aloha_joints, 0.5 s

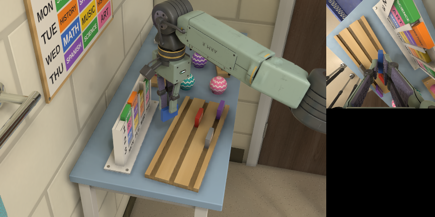R joints -77 106 80 97 73 97 -85, 679 223 136, 0 0 -100, 88 -47 0, 11. Torso joints 561. Base. Camera 393 966 757, 30 -72 -62, -92 -39 1
[-1.343, 1.858, 1.403, 1.692, 1.267, 1.697, -1.475, 0.09, 0.561, 0.000, 0.000, 0.000]

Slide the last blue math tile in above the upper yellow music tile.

[-1.231, 1.863, 1.330, 1.546, 1.277, 1.807, -0.432, 0.00, 0.562, 0.000, 0.000, 0.000]
